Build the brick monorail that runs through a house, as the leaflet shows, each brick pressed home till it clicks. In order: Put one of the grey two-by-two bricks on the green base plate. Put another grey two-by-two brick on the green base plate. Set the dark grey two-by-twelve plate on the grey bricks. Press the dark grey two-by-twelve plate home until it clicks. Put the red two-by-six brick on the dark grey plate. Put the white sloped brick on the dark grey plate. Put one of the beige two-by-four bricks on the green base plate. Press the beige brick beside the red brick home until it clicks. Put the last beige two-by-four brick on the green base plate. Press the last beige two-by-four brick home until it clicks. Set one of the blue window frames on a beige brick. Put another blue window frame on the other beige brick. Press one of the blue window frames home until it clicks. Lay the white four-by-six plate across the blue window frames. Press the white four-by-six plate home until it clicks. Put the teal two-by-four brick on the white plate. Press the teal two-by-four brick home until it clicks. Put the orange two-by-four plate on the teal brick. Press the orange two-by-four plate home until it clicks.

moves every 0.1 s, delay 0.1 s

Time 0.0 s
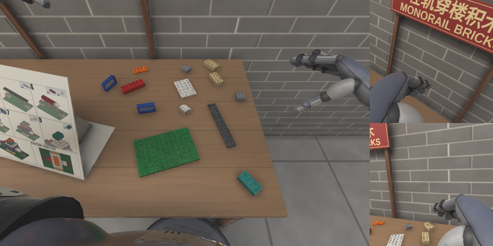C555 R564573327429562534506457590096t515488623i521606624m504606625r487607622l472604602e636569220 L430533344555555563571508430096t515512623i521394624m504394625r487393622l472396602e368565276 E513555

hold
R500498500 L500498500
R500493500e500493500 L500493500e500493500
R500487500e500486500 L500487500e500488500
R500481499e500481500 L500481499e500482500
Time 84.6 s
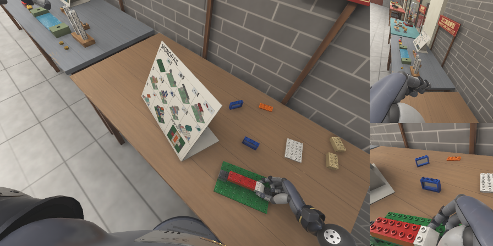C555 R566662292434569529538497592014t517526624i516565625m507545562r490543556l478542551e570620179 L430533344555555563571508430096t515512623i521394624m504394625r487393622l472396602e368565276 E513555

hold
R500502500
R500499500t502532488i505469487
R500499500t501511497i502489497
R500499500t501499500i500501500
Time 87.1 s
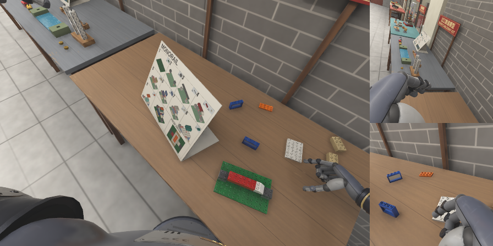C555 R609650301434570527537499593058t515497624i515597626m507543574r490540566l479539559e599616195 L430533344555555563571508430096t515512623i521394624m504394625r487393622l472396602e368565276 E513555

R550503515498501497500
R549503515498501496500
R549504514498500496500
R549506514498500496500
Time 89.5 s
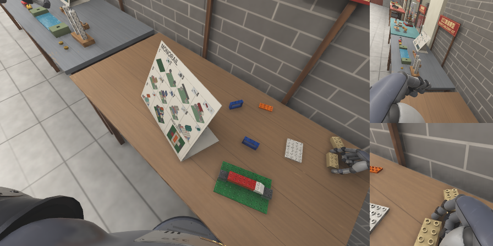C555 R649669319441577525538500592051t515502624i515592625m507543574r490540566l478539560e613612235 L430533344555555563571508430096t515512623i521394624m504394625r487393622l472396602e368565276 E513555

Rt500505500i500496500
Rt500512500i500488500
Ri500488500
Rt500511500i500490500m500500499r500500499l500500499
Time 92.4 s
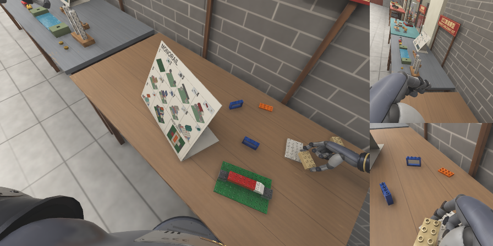C555 R608655315444583492485499599038t515511625i515584625m507545563r490543556l478542551e610615223 L430533344555555563571508430096t515512623i521394624m504394625r487393622l472396602e368565276 E513555

R457497501501481501500t503535492i504465492
R460497500500480502500t503539490i505461490
R461498500499480502500
R463499500499481502500t503538491i503462491
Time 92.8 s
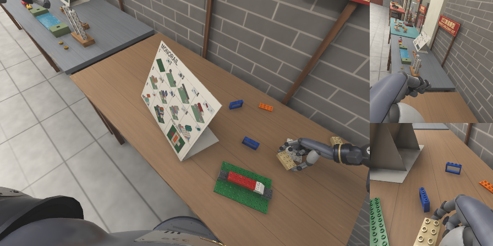C555 R589654315448582476456499590038t516512624i517583625m507545563r490543556l478542551e608616230 L430533344555555563571508430096t515512623i521394624m504394625r487393622l472396602e368565276 E513555

R466499499499482502500t503536491i501464491
R468500497499482502500t503533492i500466492
R470502496499481502500t503530494i501470494
R472504496498481502500t503526496i501473496
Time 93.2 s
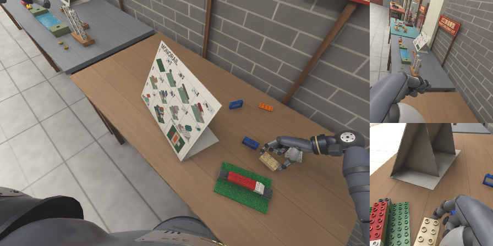C555 R575654313455580461433498574038t515512624i515584625m507545563r490543556l478542551e605618239 L430533344555556563571508430096t515512623i521394624m504394625r487393622l472396602e368565276 E513555

R474506495498481502500t502523497i502476497
R476509494498481502500t502521497i502478497
R479512494498482502500t501521497i502479498
R483515494499483501500t501525496i502475496
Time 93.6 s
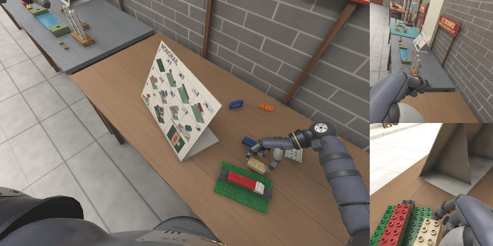C555 R564657310466578447414498551038t516511624i515584625m507545563r490543556l478542551e600619249 L430533344555556563571508430096t515512623i521394624m504394625r487393622l472396602e368565276 E513555

R489516496499487501500t502533493i503467493
R494515498499491500500t502537491i504463491
R498510499500495500500
Rt502536492i505464492
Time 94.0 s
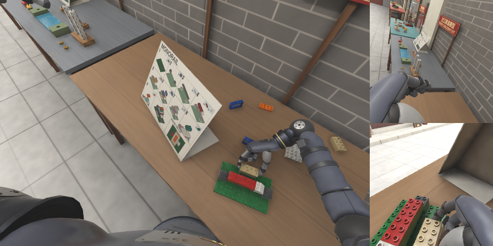C555 R560664308476576440406498535038t516511624i514583625m507545563r490543556l478542551e596619254 L430533344555556563571508430096t515512623i521394624m504394625r487393622l472396602e368565275 E513555

R500500500t502534493i504466493
Rt501531494i502468494
Rt502529494i501471494
Rt502527495i502473495
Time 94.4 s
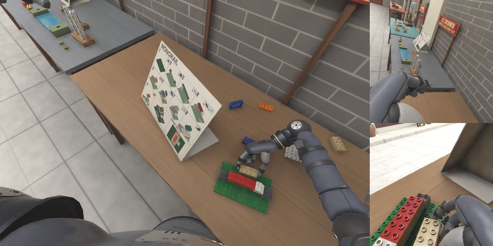C555 R560664308476577440406498535038t516511624i515583625m507545563r490543556l478542551e596619254 L430533344555555563571508430096t515512623i521394624m504394625r487393622l472396602e368565276 E513555

R500500500500501500500t501525496i503476497
R500502500500504498500t501524496
R500503499500506497500
R500503499500504498500t501525496i502474496
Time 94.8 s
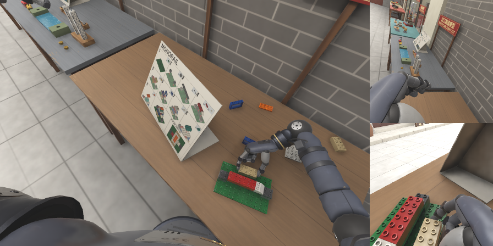C555 R560665308475577441408499538038t516511624i515584625m507545563r490543556l478542551e597619252 L430533344555556563571508430096t515512623i521394624m504394625r487393622l472396602e368565275 E513555

R500503500500502499500t501529494i502470494
R500503500t502531493i503467493
Rt502532493
R500501500t502531494i503469494
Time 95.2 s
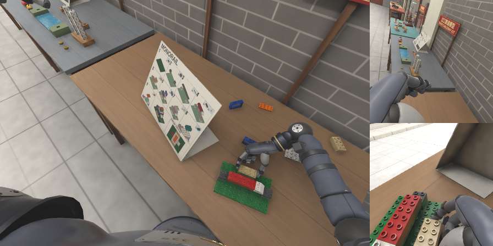C555 R560666308474577442409501541038t515511624i515583625m507545563r490543556l478542551e597620251 L430533344555555563571508430096t515512623i521394624m504394625r487393622l472396602e368565276 E513555

R500501500t502530494
R500501500i503470494
Rt502528495i503471495
Ri502473495
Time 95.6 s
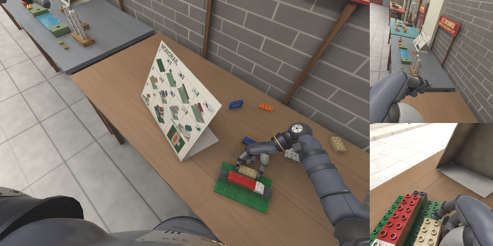C555 R560666309474577442409500541038t515511624i515583625m507545563r490543556l478542551e597620252 L430533344555555563571508430096t515512623i521394624m504394625r487393622l472396602e368565276 E513555

R499501500t502527495
R499501499i502473496
R500502499t501531494i503470494
Rt502542488i505459488
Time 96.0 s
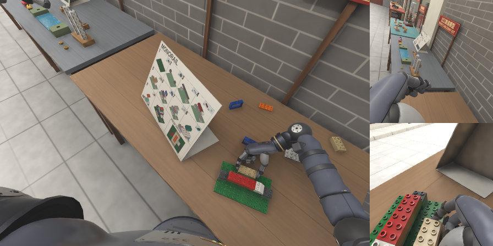C555 R559666308474577442409500541038t516511624i515583625m507545563r490543556l478542551e596620252 L430533344555555563571508430096t515512623i521394624m504394625r487393622l472396602e368565276 E513555

R500503500t502543487i504457487
R501505500t502545486i504456486
R501507499t503545486
R501510499
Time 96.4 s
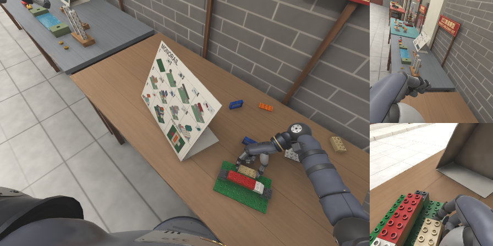C555 R560667309474577442409500541037t517512624i522583626m507545563r490543556l478542551e596620252 L430533344555555563571508430096t515512623i521394624m504394625r487393622l472396602e368565276 E513555

R500510500
R500511499t503545486i485456485
R500513497t501545486i484460488
R500513497
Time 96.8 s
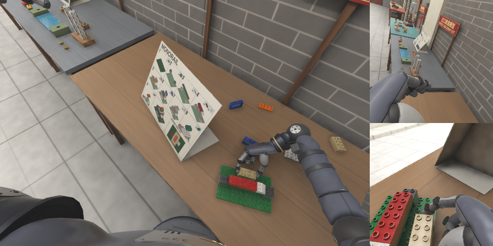C555 R560668309475577442409501541037t520512624i532583626m507545563r490543556l478542551e596620254 L430533344555555563571508430096t515512623i521394624m504394625r487393622l472396602e368565276 E513555

Ri490456487
R500509499
R499505499
R499503498
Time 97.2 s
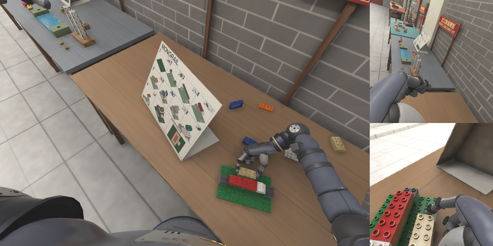C555 R560668309476577441408502540036t521513624i534583626m507545563r490543556l478542551e596620253 L430533344555555563571508430096t515512623i521394624m504394625r487393622l472396602e368565276 E513555

hold
R499503498
R499503498
hold
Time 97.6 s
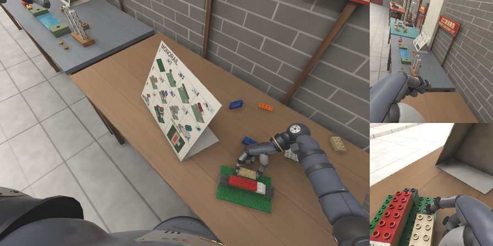C555 R560668309476577442409502541036t519513624i534583626m507545563r490543556l478542551e596620253 L430533344555555563571508430096t515512623i521394624m504394625r487393622l472396602e368565276 E513555

hold
R499501499
R499499499t501536491i487459488
Rt501514498i493487499
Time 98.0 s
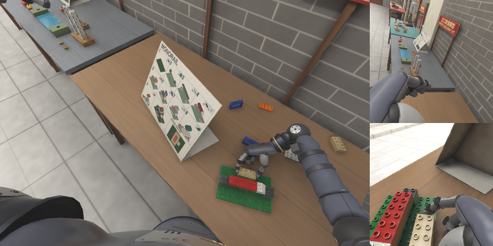C555 R560668308475577442409502541036t518513624i534583626m507545563r490543556l478542551e596620252 L430533344555555563571508430096t515512623i521394624m504394625r487393622l472396602e368565276 E513555

Rt502499500i501501500
Rt503498500i503502500
Rt502497500i504502500
Rt501497500i502503500
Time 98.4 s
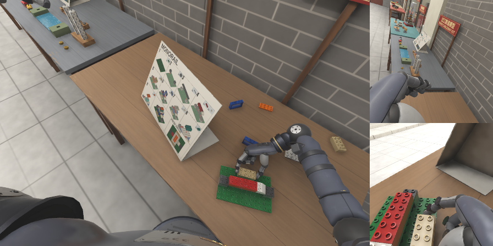C555 R560668308475577442409501541040t519510624i534586626m507545563r490543556l478542551e596620252 L430533344555556563571508430096t515512623i521394624m504394625r487393622l472396602e368565275 E513555

Rt498489500i495509501m500499505r500499504l500500502
Rt497492500i489509500m500498507l501498505
Rt497496500i487504500m500498507r501497504l500499503
Rt497501500i488498499m500500506r500499505l501498505
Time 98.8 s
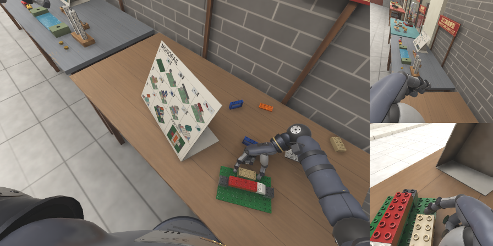C555 R560668308474577442409501541052t518502624i528594626m507544568r490541560l478541554e596620252 L430533344555555563571508430096t515512623i521394624m504394625r487393622l472396602e368565276 E513555

Ri493496500m500500504r500499505
Ri494497499m500500503r500501503l501499504
R500499500i496498500r500500502l500500502
R500494500i498499500l500500501
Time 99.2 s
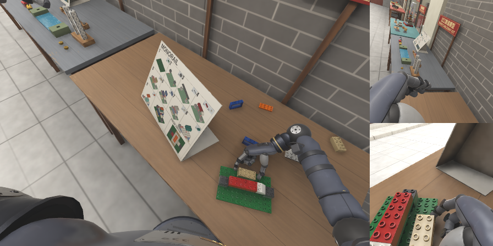C555 R560668308474577442409500541049t515503624i517591625m507543573r490540565l479539559e596620252 L430533344555555563571508430096t515512623i521394624m504394625r487393622l472396602e368565276 E513555

R500489500i498499500r500500501
R499484499503499499500r500500501
R498480499507498499500i499500500
R495482499511497498500
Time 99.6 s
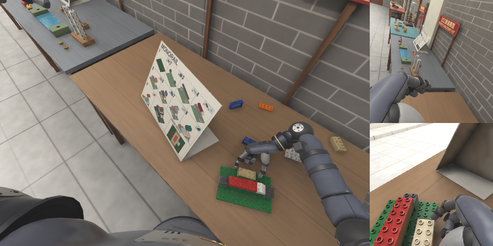C555 R559662308476580445408500540048t515503624i515590625m507543574r490540566l479539559e598619249 L430533344555556563571508430096t515512623i521394624m504394625r487393622l472396602e368565275 E513555

R492487499514497498500
R490492499516497498500
R487496499516496498500
R485499499516496497500
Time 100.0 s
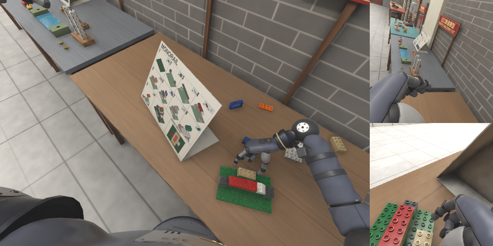C555 R556658309481591462406495535049t515503624i515590626m507543574r490540566l479539559e600620243 L430533344555555563571508430096t515512623i521394624m504394625r487393622l472396602e368565276 E513555

R484501500516497497500
R484506500514497498500
R485510499511497499500
R491510500506498499500
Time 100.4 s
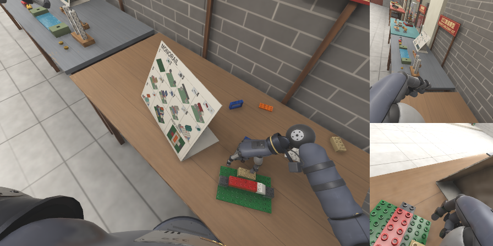C555 R549659309486597482404492528049t515503624i515590626m507543574r490540566l479539559e598623238 L430533344555555563571508430096t515512623i521394624m504394625r487393622l472396602e368565276 E513555

R497509500
R500509500
R501511499
R502514499
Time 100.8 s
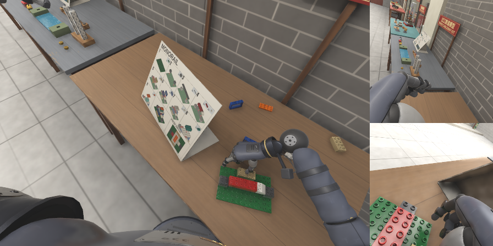C555 R548662310488598486404492527049t516503624i515590626m507543574r490540566l479539559e598623238 L430533344555555563571508430096t515512623i521394624m504394625r487393622l472396602e368565276 E513555

R502516498
R502520497
R503522497t496500501
R503523496
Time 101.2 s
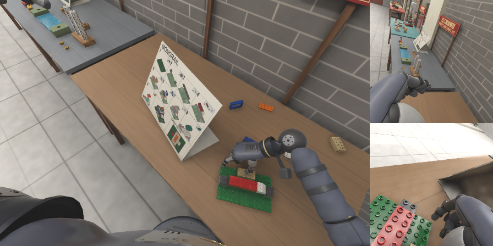C555 R548663311490599487404494527049t518503624i515590626m507543574r490540566l479539559e598623240 L430533344555555563571508430096t515512623i521394624m504394625r487393622l472396602e369565277 E513555

R503522496t494501501
R503515496
R503507497t493501501
R502498498
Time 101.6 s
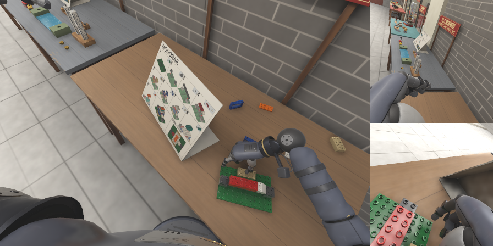C555 R548663311492599486404496527048t517504624i515590626m507543574r490540566l479539559e598623239 L430533344555555563571508430096t515512623i521394624m504394625r487393622l472396602e368565276 E513555

R501492499t493500500
R500491500
Rt500499500
Rt504499500
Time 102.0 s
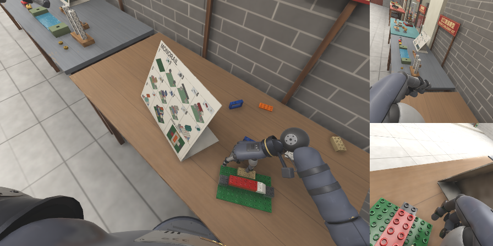C555 R547660310488598486404492527047t510504625i515590626m507543574r490540566l479539559e598622238 L430533344555556563571508430096t515512623i521394624m504394625r487393622l472396602e367564275 E513555

hold
R501499500
R502490500
R504480501501501500500
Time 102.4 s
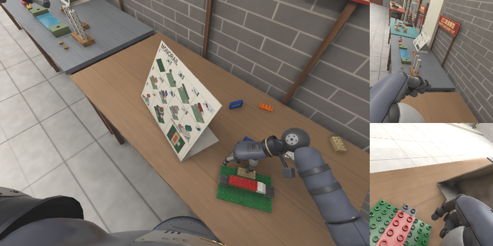C555 R547659309487598485404492527048t514503625i515590626m507543574r490540566l479539559e599622238 L430533344555556563571508430096t515512623i521394624m504394625r487393622l472396602e367565275 E513555

R516476503502506499500
R530478506503512499500t500495500i500505500
R542484508503516498500t500494500i500506500
R549491510504517497500
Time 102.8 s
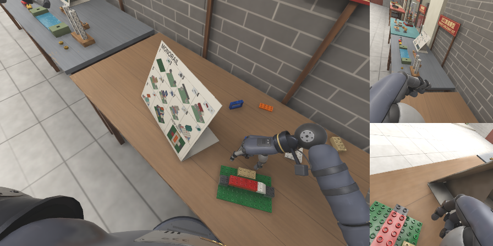C555 R557650312487599491408492539052t514501625i515593626m507543574r490540566l479539559e605618234 L430533344555555563571508430096t515512623i521394624m504394625r487393622l472396602e368565276 E513555

R552496511504517496500
R553498511504518496500t501499500
R552500511503518496500e508494486
R553502511503517496500e505495490
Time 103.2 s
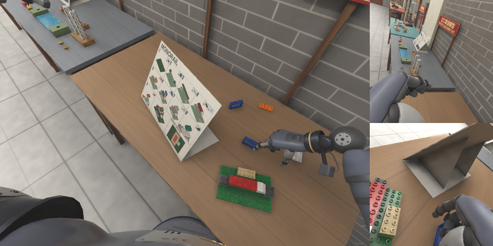C555 R580648317491600499421493562057t515497625i515596626m507543574r490540566l479539559e611614227 L430533344555555563571508430096t515512623i521394624m504394625r487393622l472396602e368565276 E513555

R553503512503517495500
R552504511503517495500
R552504511503517495500
R552504511502517494500
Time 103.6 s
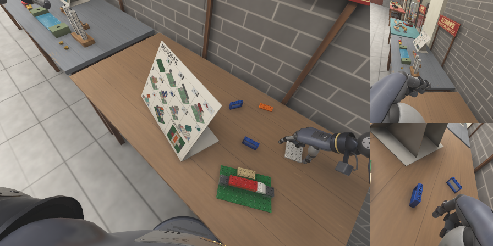C555 R604649322498600505440495580058t515497625i515596626m507543574r490540566l479539559e613612225 L430533344555555563571508430096t515512623i521394624m504394625r487393622l472396602e368565276 E513555

R552504512502517493500
R552504512502518493500
R552505512502518493500
R551506513501518493500
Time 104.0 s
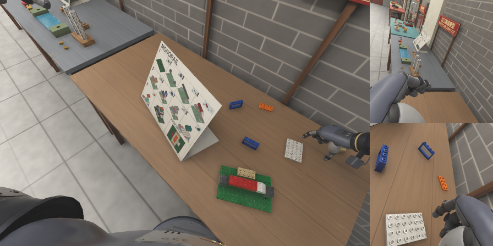C555 R627651327509599507463497593058t515497625i515596626m507543574r490540566l479539559e615610227 L430533344555555563571508430096t515512623i521394624m504394625r487393622l472396602e368565276 E513555

R550507513501518493500
R549507513501518493500
R549507513500517493500
R547507514499516494500
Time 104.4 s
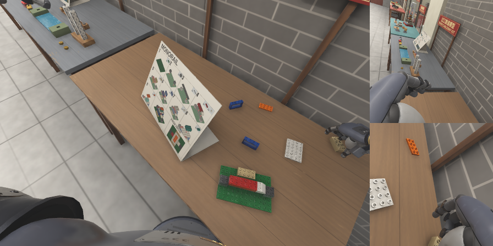C555 R650654332520598504489499599058t515497625i515596626m507543574r490540566l479539559e615609236 L430533344555555563571508430096t515512623i521394624m504394625r487393622l472396602e368565276 E513555

R537506512499512495500
R525505508500507497500
R513502504500503498500
R504500502
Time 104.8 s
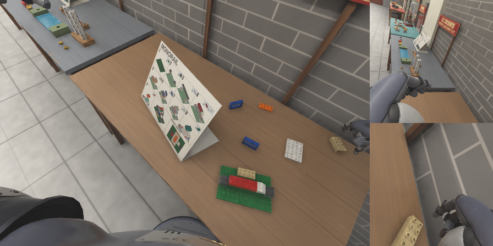C555 R665656336525597499505500600058t515497625i515596626m507543574r490540566l479539559e615607244 L430533344555556563571508430096t515512623i521394624m504394625r487393622l472396602e368565275 E513555

hold
R499500500
Rt500502500i500497500
R496502502t500503500i500496500
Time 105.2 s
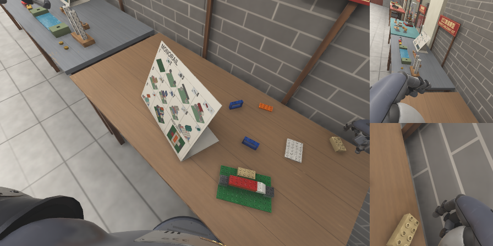C555 R666656336526597499505500600058t515497625i515596626m507543574r490540566l479539559e615607244 L430533344555555563571508430096t515512623i521394624m504394625r487393622l472396602e368565276 E513555

R492505505t500503500
R491512505i500497500
R494517504t500514501i501486501m500500498r500500498l500500499
R497520502t499502500i500497500m500501500r500500499l501500500
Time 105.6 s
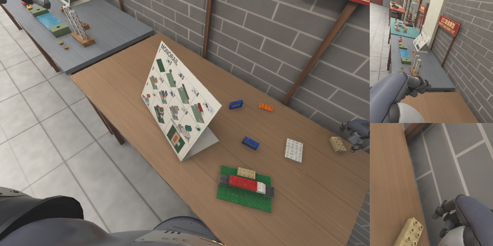C555 R663660338526597499505500600052t515500625i515591626m507543574r490540566l479539559e613608246 L430533344555555563571508430096t515512623i521394624m504394625r487393622l472396602e368565276 E513555

R499519501t500512500i501489500m500500499r500500498l500500499
R500515500t500494499i500508499m500500502r500500501l500500501
R500510500
R499506500t500493499i499510499
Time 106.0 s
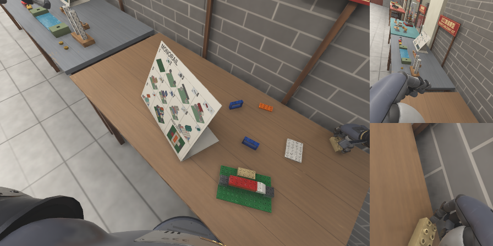C555 R662667338526597499505500600044t515506625i515586626m507543574r490540565l478539559e611609247 L430533344555555563571508430096t515512623i521394624m504394625r487393622l472396602e368565276 E513555

R500502500i500504500
Rt500499500i500501500
Rt500508500i500491500
Rt500513500i500488500
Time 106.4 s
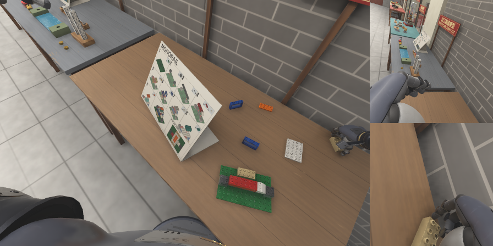C555 R662668338526597499505500600052t515501624i515593625m507543575r490540566l478539560e611610247 L430533344555556563571508430096t515512623i521394624m504394625r487393622l472396602e368565276 E513555

Ri500489500
Rt500509500i500491500m500500499r500500499l501500499
Rt501523497i502476497m500500497r500500497l501500498
Rt503538492i504462491l501500497
Rt504542489i505459488m500500497r500500497
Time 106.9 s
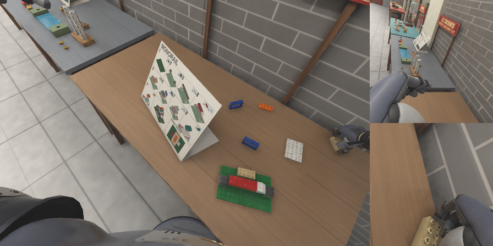C555 R662668338526597499505500600038t515510624i515583625m507543573r490540564l479539558e611610247 L430533344555556563571508430096t515512623i521394624m504394625r487393622l472396602e368565276 E513555

Rt504544488i505457487m500500497r500500497l500500498
Rm500500497r500500497l500500498
Rt503541489i504459488m500500497r500500497l500500498
Rt502536491i506464491m500500497r500500497l501501498
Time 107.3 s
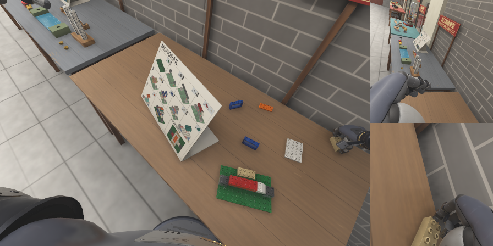C555 R662668338526597499505500600037t516511625i513583625m507543569r490540561l479539555e611610247 L430533344555555563571508430096t515512623i521394624m504394625r487393622l472396602e368565276 E513555

R499495500t501528495i505472495m500500497l501501498
R499485500t500519498i504481498m500500497r500501497l500501498
R494478497500498501500t500515499i503485499m500500497l500500498
R482476493500493502500t500514499i502486499l500501498
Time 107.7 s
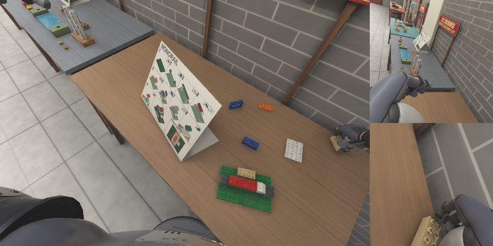C555 R662664338526597499504500600038t515510625i515583625m507543565r490540558l479541553e613609245 L430533344555556563571508430096t515512623i521394624m504394625r487393622l472396602e368565275 E513555

R470479488500488504500t500519498i501482498m500501498r499501499l500501499
R462484485500484505500t501529495i502472495r499502500
R457489481499482505500t504543489i504460489m500501500e502504474
R455491479498481506500t505545487i505458487m500501500r500502500
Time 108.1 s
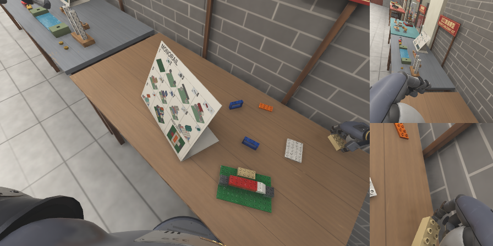C555 R648656333521598503485500599038t514510624i515583625m507544563r490542557l478542551e614610233 L430533344555555563571508430096t515512623i521394624m504394625r487393622l472396602e368565276 E513555

R453492477498481506500r500501499
R453492476498482505500t505542489i501459488
R453492474498483505500t507538490i496460488
R453492474498483505500t510534493i495464491
